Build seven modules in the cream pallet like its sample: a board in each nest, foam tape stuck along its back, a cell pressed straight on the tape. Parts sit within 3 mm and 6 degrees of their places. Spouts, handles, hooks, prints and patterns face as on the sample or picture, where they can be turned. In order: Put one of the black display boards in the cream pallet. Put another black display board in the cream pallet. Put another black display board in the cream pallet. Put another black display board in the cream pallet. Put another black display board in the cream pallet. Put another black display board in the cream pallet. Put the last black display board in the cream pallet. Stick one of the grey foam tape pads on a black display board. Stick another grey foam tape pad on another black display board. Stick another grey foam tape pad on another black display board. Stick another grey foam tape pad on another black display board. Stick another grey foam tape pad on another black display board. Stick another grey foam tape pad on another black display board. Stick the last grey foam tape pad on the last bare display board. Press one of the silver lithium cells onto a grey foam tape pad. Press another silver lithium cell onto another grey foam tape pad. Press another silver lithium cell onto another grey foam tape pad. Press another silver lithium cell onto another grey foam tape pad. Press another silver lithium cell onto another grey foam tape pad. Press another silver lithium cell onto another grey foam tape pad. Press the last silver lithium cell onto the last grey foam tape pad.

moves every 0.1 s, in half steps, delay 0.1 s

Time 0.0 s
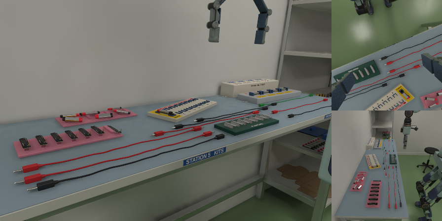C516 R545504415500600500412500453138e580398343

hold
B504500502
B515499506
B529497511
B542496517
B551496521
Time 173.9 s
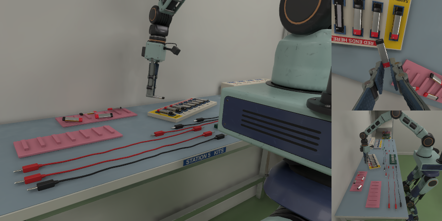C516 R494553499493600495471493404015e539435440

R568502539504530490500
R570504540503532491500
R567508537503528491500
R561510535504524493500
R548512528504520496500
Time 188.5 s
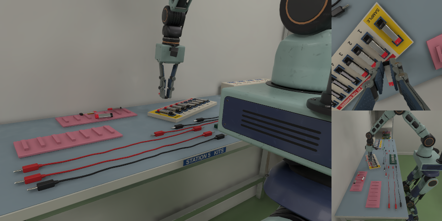C516 R508553499496600505414499449015e539428434

R585506550497452494500
R575508546497460494500
R558510535499470496500
R544512526497478497500
R527512515499486499500
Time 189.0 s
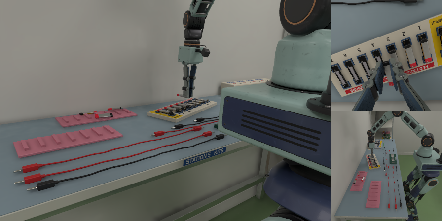C516 R530556511500600500440500420015e550434443

R513514507
hold
hold
hold
hold
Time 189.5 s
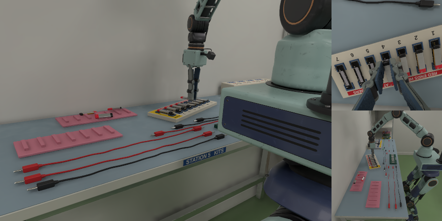C516 R531557512500600500442500418015e551435444

R500506500
R500512500
R500518500
R501520499
R501518499
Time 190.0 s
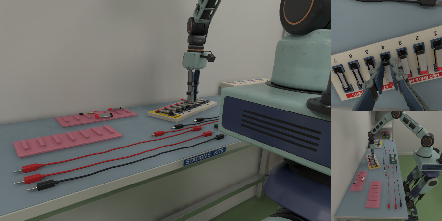C516 R531561512500600500442500418015e551437445

R501514499
R500510500
hold
hold
R499504501500500500511
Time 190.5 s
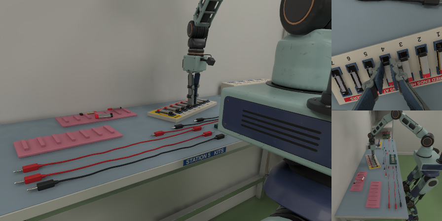C516 R532563512500600500442500418015e550438446

hold
hold
R500500500
hold
hold
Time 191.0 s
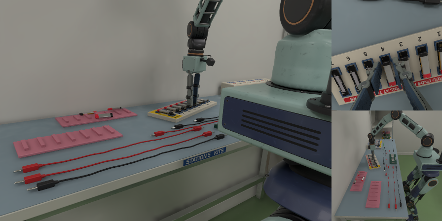C516 R532563512500600500442500418026e550438446

R500498500
R500488500
R497478500
R489482506
R482492513500498500474
R478500514
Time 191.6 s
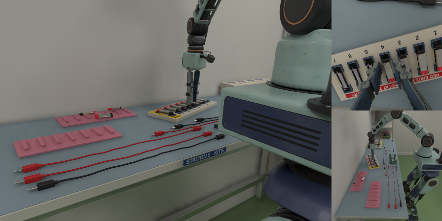C516 R529560513500600500443500418025e550438445

R480500514500500500500
R489502509
R496506504
R500510500
R500512500
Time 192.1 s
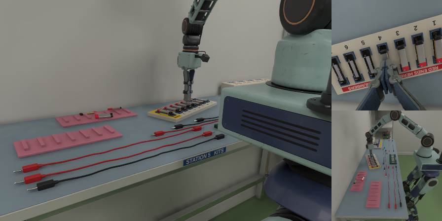C516 R527561515500600500443500418000e548440446

R500512500
R500510500
hold
R500508500
hold
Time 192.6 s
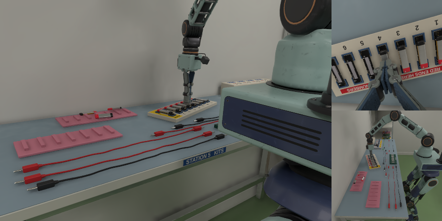C516 R527562515500600500443500418000e548441447

hold
R500500500
R499490499
R486476494
R470468488501502501540
R445472477501504501540
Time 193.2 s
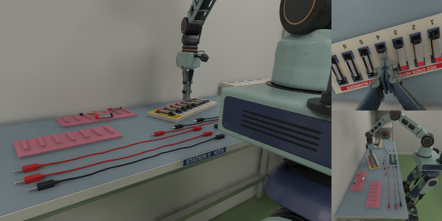C516 R522557513499600501442500419002e547438445

R426482467501506501540
R408486463504508504540
R402488460504510504540
R396490457504510504539
R395494456506510506500
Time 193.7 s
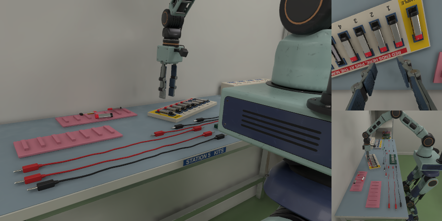C516 R496554503496600505435502424069e535434437

R396496454506510506500
R398496456506510506500
R398498459506512506500
R398500459504512507500
R399502457504510507500
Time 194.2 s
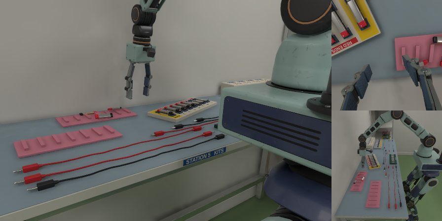C516 R468553491492599511428502431072e521434429

R398502456504510507500
R398504459506510506500
R399504460506510506500
R409508461503508506500
R420508467503506506500
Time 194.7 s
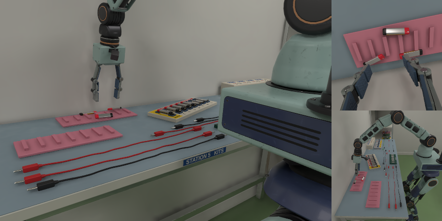C516 R443554481489598515422501437072e507440420

R436510474503506506500
R452512481
R472514489
R490514496
R499508499501500501500
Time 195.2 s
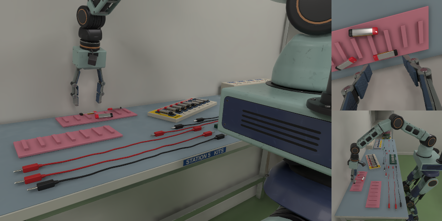C516 R432558477487598517420500440072e501446417

hold
R500500500
hold
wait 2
R499508501
R497516503
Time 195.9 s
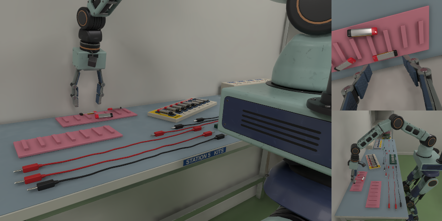C516 R432559477487598517420500440072e501446417

R497524506
R497526506
R497524506
R497520503
R499514501
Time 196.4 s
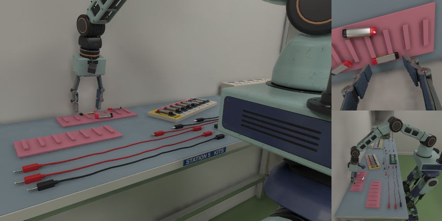C516 R431565478487598517420500440072e499451419

R500508500
hold
R500500503500500500485
hold
R500500500
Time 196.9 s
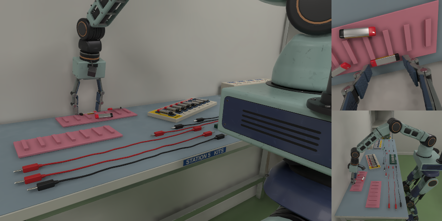C516 R431566479487598517420500440064e499452419

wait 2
R500500500
hold
R500492500
R501484501
R506468503
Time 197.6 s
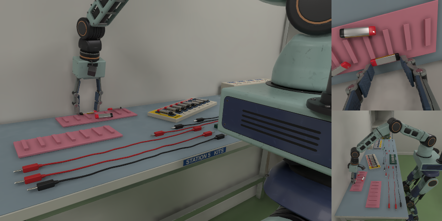C516 R431564479487598518420500439061e499451419

R517460505499498499500
R541460518500486497500
R567472532499472496500
R585480539497460494500
R595484543496452493500
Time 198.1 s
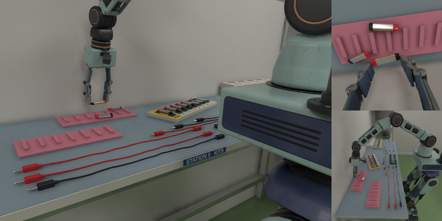C516 R447555486487598514437502422061e510441424

R599486544496446493500
R599490544497444494500
R599492544496442496500
R598494543496440496500
R600496547497438497500
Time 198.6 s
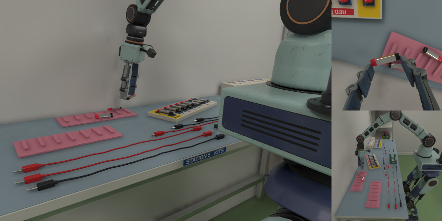C516 R472553496487599504481501402061e531437437

R600498547497436500500
R599498544497438500500
R599500544496438501500
R599500544497438503500
R599502544497442503500
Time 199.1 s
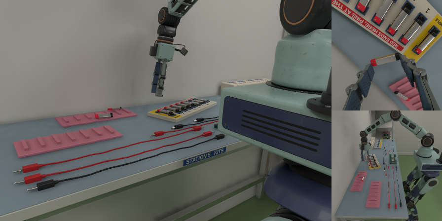C516 R500553508487599493539498408061e551442448

R598504543497444506500
R595506543497446506500
R588506541497454506500
R577508536499462504500
R561512526499472504500
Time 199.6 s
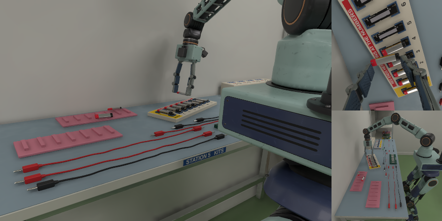C516 R526554520487598483577499436061e565453455

R545512519500480503500
R527514512501488501500
R511514506500494500500
hold
hold
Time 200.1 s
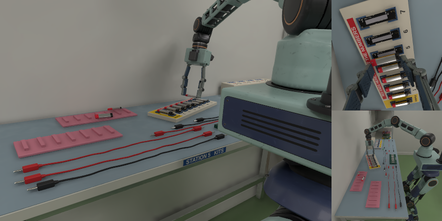C516 R531557522488598482582500443061e568458457

hold
hold
hold
R500506500
R500512497
R500520497
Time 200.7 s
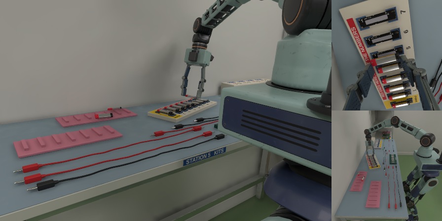C516 R531558522488598482582500443061e567458457

R501522496
R500520497
R500514500
R500510500
R500506500
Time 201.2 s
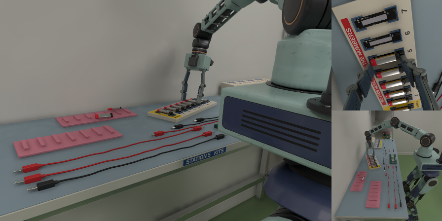C516 R531563521488598482582500443061e568460458

hold
R500504500500500500510
R500504500500500500508
hold
hold
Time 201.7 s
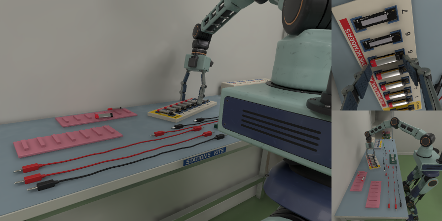C516 R531564521488598482582499443071e567460458

hold
hold
R500496500
R500488500
R500478500
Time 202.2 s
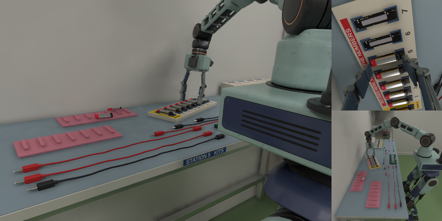C516 R531562521488598482582500443069e568460458

R500482500501508499500
R501492501500518497460
R501498501500536492460
R500498503500552486460
R500498500500562486460
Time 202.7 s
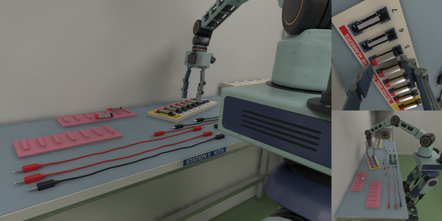C516 R532560521490598485565495424052e566455456

R500500503500566486460
R503500503503568486462
R500502503503568486500
R501500501503568489500
R501500501504568490500
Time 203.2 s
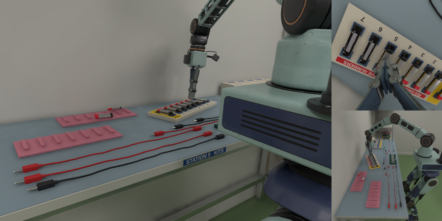C516 R532560522495600492506493400000e560449453

R503500503504570490500
R501500501504568490500
R500500503504558493500
R501498501506548494500
R501500501504534496500
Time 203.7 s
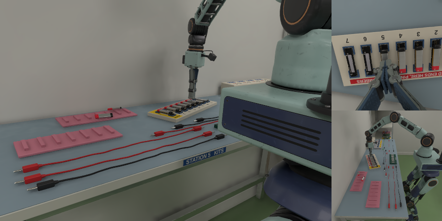C516 R532560523499600499450499413000e553445450

R500502500501520499500
R500510500500508500500
R501520501
R500520500
R500512500
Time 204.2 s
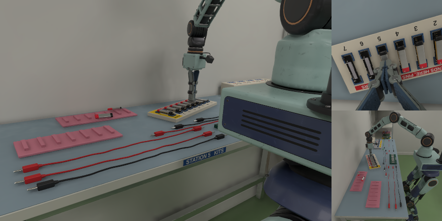C516 R532562523500600500443500418000e552446451

hold
hold
R500502500
R499492499
R489478492500500500500
R476468482500502500540
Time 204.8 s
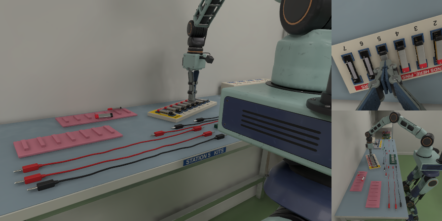C516 R532560522500600500442500418000e552444450

R453470468500506500540
R434480455500510500540
R419484446500512500540
R412488442499514499540
R407490437499516499540
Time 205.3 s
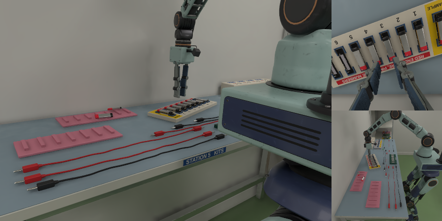C516 R513555510500600500435500424044e542436442

R409492439500518500528
R410494440500518500500
R410496440499516501500
R407500437499518501500
R410500437500518500500
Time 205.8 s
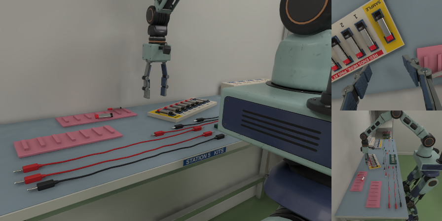C516 R488553494500600500423500436072e528433433

R407500437500518500500
R409502439500516500500
R410504440497516500500
R412506442499516501500
R419508446500514500500
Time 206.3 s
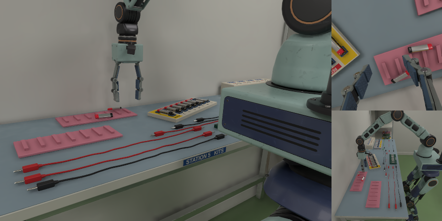C516 R463554477500600500414500449072e514436424

R432508453500510500500
R444510462499508501500
R457512472499506501500
R474514483
R489512494
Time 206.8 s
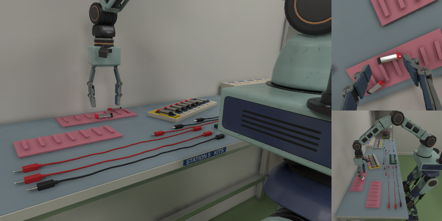C516 R449557468501600500410500455072e506441420

R499508499501500501500
hold
hold
hold
R501508501
R500514500
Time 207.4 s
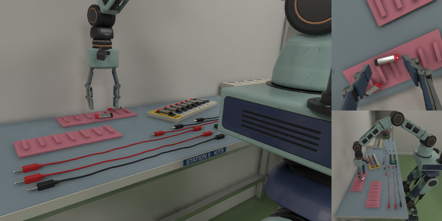C516 R449558468500600500410500455072e506441420

R500522500
R500524500
R500522500
R500516500
R500512500
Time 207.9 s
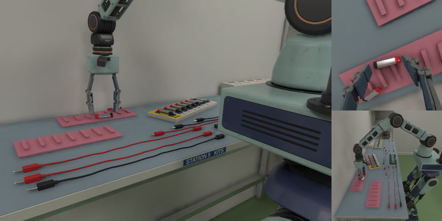C516 R449564468500600500411500455072e504444421

R500506500
R500502500
R500500500500500500486
hold
hold
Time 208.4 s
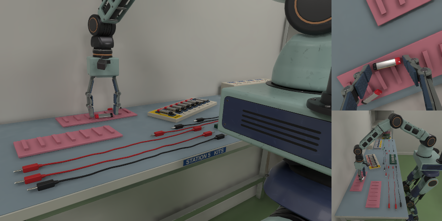C516 R449565468500600500411500455064e504445421

hold
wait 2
R500500500500500500496
R500494500
R500486500
R494472500
